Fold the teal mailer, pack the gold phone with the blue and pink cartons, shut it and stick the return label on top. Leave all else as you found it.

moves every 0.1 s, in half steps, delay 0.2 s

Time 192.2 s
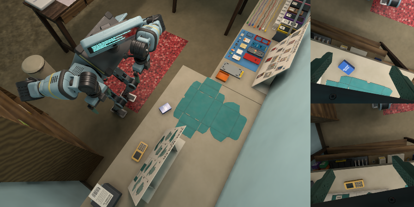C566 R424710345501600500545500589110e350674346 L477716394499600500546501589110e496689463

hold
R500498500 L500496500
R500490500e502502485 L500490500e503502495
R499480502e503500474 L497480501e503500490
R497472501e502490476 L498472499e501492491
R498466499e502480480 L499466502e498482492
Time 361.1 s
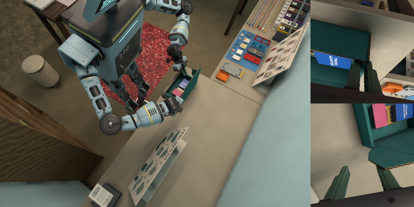C566 R528750356532591528553458574051e440692307 L547768426542586470559500581009e543705515

R490498556486512478500
R504498557488508484500
R516498552487506491500
R524496543485504497500
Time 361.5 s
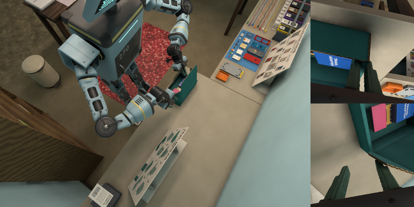C566 R524750365550586513553458573050e440696308 L547768426542585469559500581009e543705515

R526496533484502503500e562496531
R529496528485500505500
R534498518484500503500
R536498511484500503500
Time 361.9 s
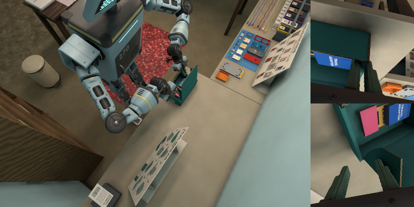C566 R529749373551586502555466576050e452697315 L547768426542585470558500582009e543705515

R537498503490500504500
R536500495
R530500492
R522500492
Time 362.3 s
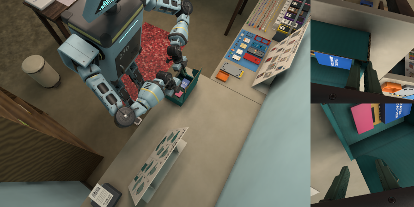C566 R536749375549587494556474578050e459696320 L547768426543585471557500582009e543705514

R513500494
R502500499
R469500516500500503500
R437498534500498506500e493500495
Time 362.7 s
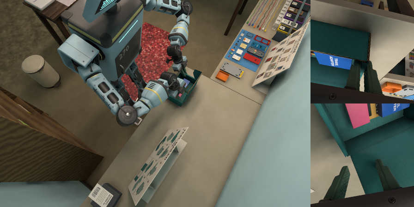C566 R540749374549587494556474578051e460696321 L547768426542585470557500582009e543705514

R418492542502496514500e493494492
R415484539503490521500e498488491
R444464527494468524500
R476444512483446523500
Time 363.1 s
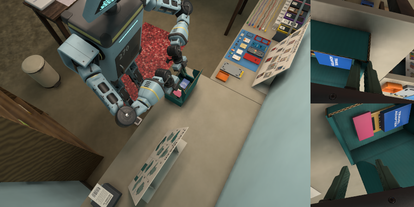C566 R526747380543590496556477580051e459695319 L547768426542585470558500581009e543705514

R498434507479436521500
R507436505479434518500
R514436504478432517500
R518436503479432516500
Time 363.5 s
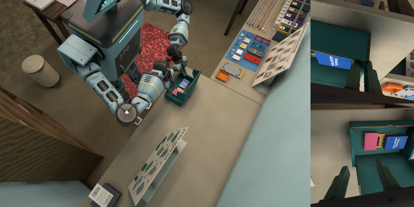C566 R521736383529596498523495597051e465682320 L547768426542586470558500581009e543705514

R530440501481432514500e528440523
R541444499483432514500
R550444499485432513500
R552446500486430515500
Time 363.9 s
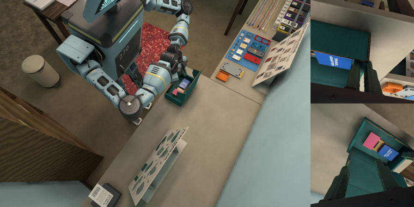C566 R527722384520598495472510595051e471669325 L547768426542586470558500581009e543705514

R554446498486430515500
R551450498486434512500
R533470498492458507500
R511490501
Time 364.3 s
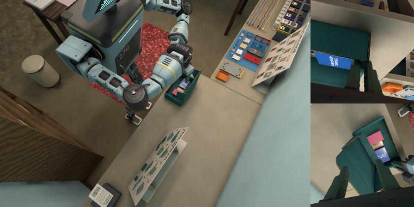C566 R538710383512599493427513568051e478662334 L547768426542586470558500581009e543705514

R502500499
R500500500499500498500
R503504497499500498492
R518532490499498498500
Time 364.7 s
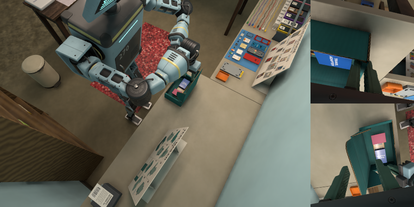C566 R541708383511599492419513558051e479661335 L547768426542586470558500581009e543705514

R531562481499498498500
R524576485497498497500e504532502
R510570494498498494500
R502542499
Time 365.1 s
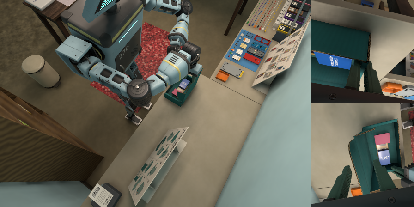C566 R545717381512599491419515557043e480666336 L547768426542586470558500581009e543705514

hold
hold
hold
hold
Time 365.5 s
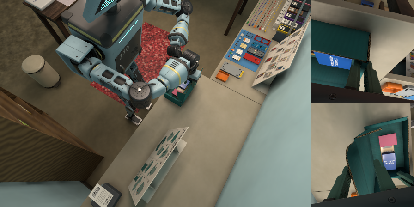C566 R546724380514599491419517556043e479669335 L547768426542586470558500581009e543705514

R500500500500500500493
hold
R500500500500500500493
hold
R500500500500500500493
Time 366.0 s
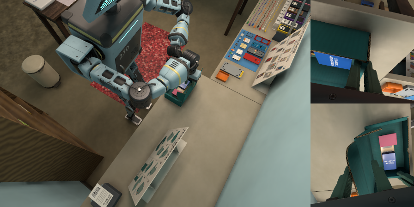C566 R546724380514599491419517556031e479669335 L547768426542586470558500581009e543705514

hold
R500500500500500500493
hold
R500500500500500500494
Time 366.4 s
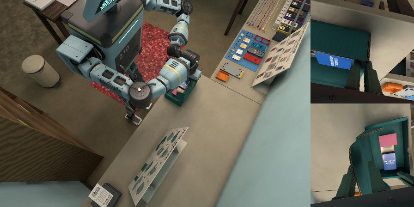C566 R546724380514599491419517556017e479669335 L547768426542586470558500581009e543705514

hold
R500500500500500500497
hold
R500500500500500500497
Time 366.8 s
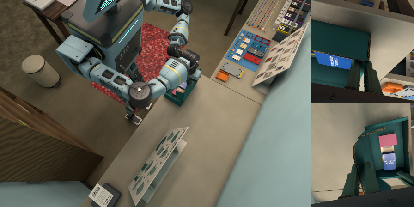C566 R546724380514599491419517556006e479669335 L547768426542586470558500581009e543705514

hold
hold
hold
R500500500491500489497
R497502500478500471500
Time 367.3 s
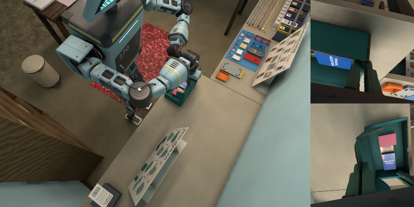C566 R546724380514599491419517556003e479669335 L547768426542586470558500581009e543705514

R497504500468502454500
R497506500461502446504
R502510499459500443500
R505512496459500443500
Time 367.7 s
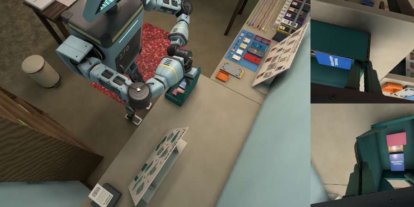C566 R545725381537589475427545551003e478667334 L547768425542586470558500582009e543705514

R510516494460500445500e523514536
R515518490461502446500e524522543
R516518488465502451500e522532544
R518520487469500455500e520538544
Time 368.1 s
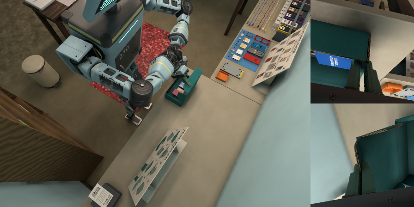C566 R546727380569555453455583531003e482670341 L547768425542586470558500582009e543705514

R516518488473500463500
R514516488479500470500
R511512491487502482500
hold
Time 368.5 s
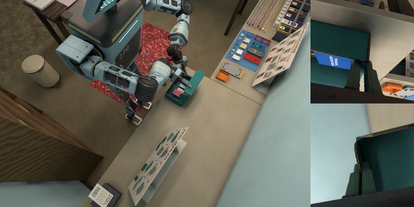C566 R549730378581519445485598511003e486678349 L547768425542586470558500582009e543705514

hold
R500504497500502500500
hold
hold
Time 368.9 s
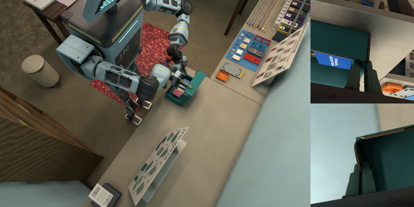C566 R550731377582512444490599507003e486679350 L547768426542586470558500582009e543705514

hold
R502504496500502503539
hold
hold
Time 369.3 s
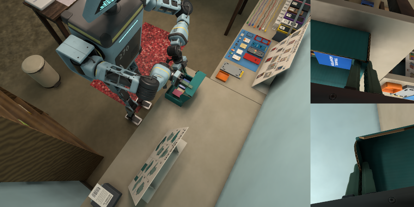C566 R550731377582512444491599507004e486679350 L547768426542586470558500582009e543705514

hold
R500500500
hold
hold
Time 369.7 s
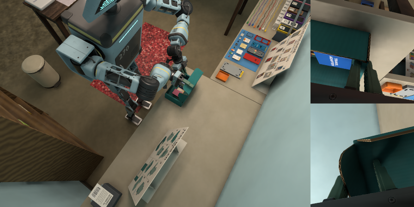C566 R550732377581512443490599507042e486679350 L547768426542585470558500582009e543705514

hold
R495496504505500506500
R482488513516500521500
R470474521527500537500e488456465
R460460527537500552500e481442453
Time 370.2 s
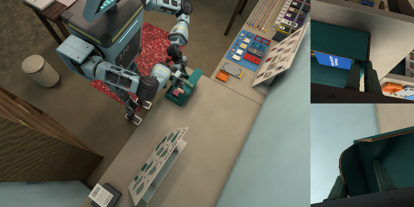C566 R549731378581518444486598510042e485677348 L547768426542585470558500582009e543705514

R461450526542502564500e474444449
R472444519546500569500e471450448
R488444508546500566500
R511450491542500561500
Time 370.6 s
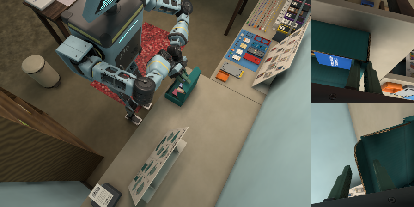C566 R541722383564562455449578535042e480665337 L547768426542585470558500582009e543705514

R528470481536500551500
R537504476530500540500
R533534480521500527500
R516550488512500514500
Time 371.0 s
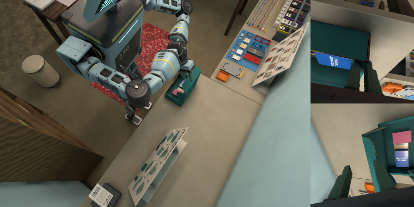C566 R544714381531593478424538553042e478664334 L547768426542585470558500581009e543705514

R500556500505500506500
R491554505502500506500
R485548510504500507500
R478546514505500509500
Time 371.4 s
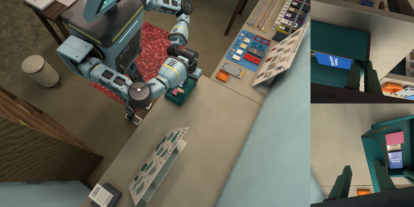C566 R547724379520597486420524555042e479671335 L547768426542585470558500581009e543705514

R472542519509500513500
R467540523516500521500e500522503
R470540521519500528500
R479540513522502531500
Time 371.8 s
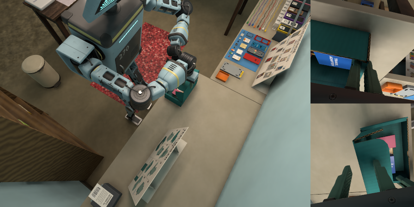C566 R542732383511599493418513556042e479676335 L547768426542585470558500581009e543705514

R490532506518502527500
R496520501510500515500
hold
hold
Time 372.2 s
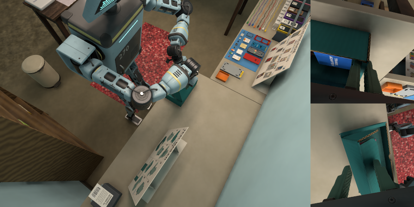C566 R538739386490599507418488557042e480681338 L547768426542585470558500582009e543706514

R502506499500500503490 L500500500501502502531
R502510499504500507500
R499512498
R493514504499500498500 L498494501500500500500
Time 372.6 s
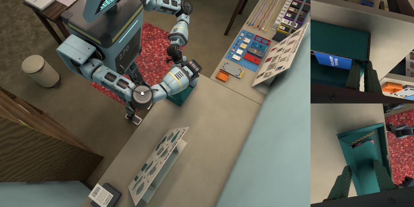C566 R538739386488599509419485556035e480682339 L547768426542586470558500581017e543705514

R488518508490500488500 L485470513499500498500
R481522511484502479500 L474446528
R475526517479502470500 L493440541502500506500
R472532516473500463500 L522446550507500518500
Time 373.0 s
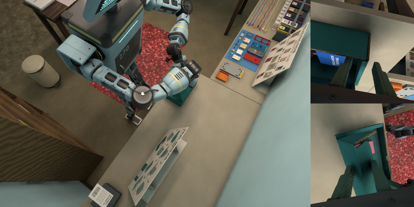C566 R536742387492600505418491556033e479682337 L545764428542585470559500581040e543703518

R473538518469500458500 L554456556509500526500
R476540515468500457500e505502509 L575464556512502532500
R479542513470500457500 L583466556513502534500
R484540512473500460500 L576466551512500532500
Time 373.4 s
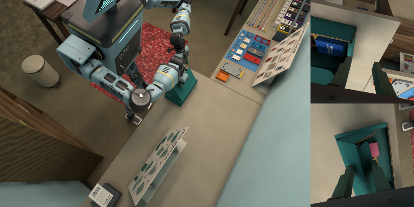C566 R531748391521597485421526555034e478683336 L551753439530592474559504581040e542690529

R487538509480500467500 L547478533507500520500
R490530506487500479500
R488520508500500500500 L501500502501500502500
R484512509513500518500
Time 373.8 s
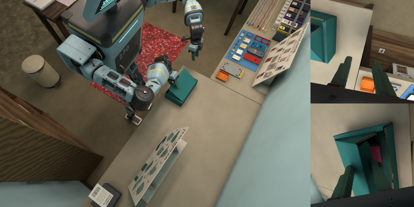C566 R527756393546583468432555548034e480688341 L564747448512597480558509581040e542685532

R481510511523500533500
R479512513528500542500
R484516512530500543500e488504484
R487520509530500543500
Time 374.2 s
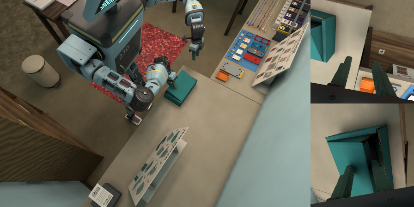C566 R524758395532592477425540553035e478689338 L564747448512597481558509581040e542685532

R490526506526500536500
R493530504521500530500
R494528502513498521500
R498518501508498512500
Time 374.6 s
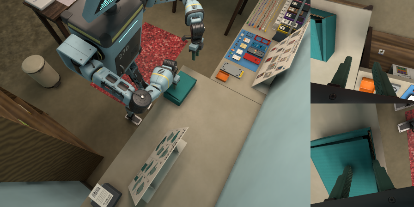C566 R522761397508600496418509557041e476691336 L564747448512597481558509581040e542685532

R498512501502500506500
hold
hold
R500500500
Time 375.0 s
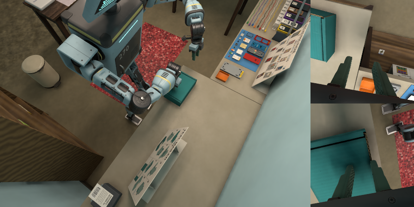C566 R522763397500600500418500557032e476692337 L564747448512597481558509581040e542685532

hold
hold
hold
hold
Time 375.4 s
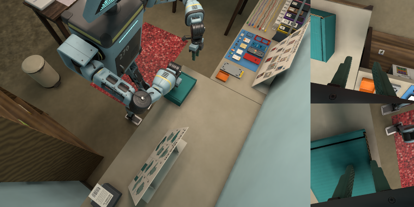C566 R521763397500600500418500557032e476693337 L564747448512597481558509581040e542685532

R503496500500500500503
R503470500
R500442500
R499432498
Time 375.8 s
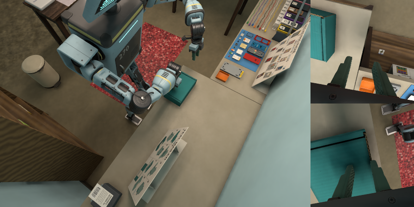C566 R522762397500600500418500557035e476691337 L564747448512597481558509581040e542685532

R500436500
R500460500
R500486500
hold
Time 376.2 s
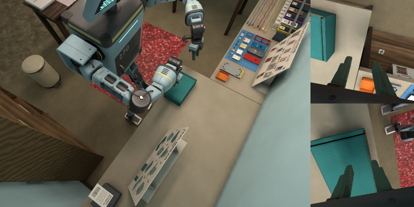C566 R522748397501600500418501557035e477685335 L564747448512597481558509581040e542685532

hold
B499500501
B493498511
B482494528
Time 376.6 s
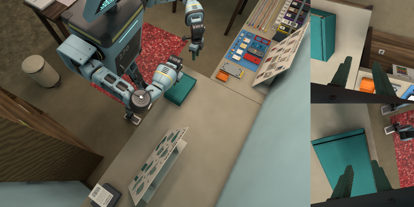C566 R522748397500600500418500557035e477685335 L564747448512597481558509581040e542685532

B471490545
B464487554
B464487554
B471490545
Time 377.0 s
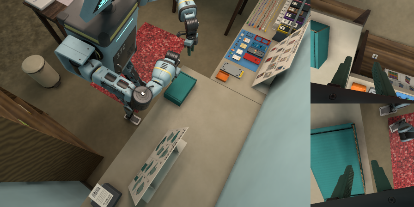C566 R514748410500600500412500547035e477685342 L550747465514597482548509587040e518685546

B483494528
hold
hold
hold
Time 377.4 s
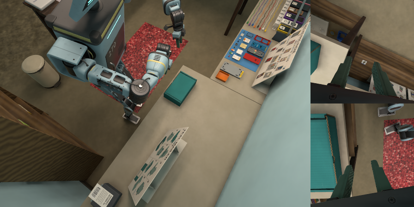C566 R507748418500600500408501538035e477685348 L537747477516597483540509591040e499685555

hold
hold
hold
hold
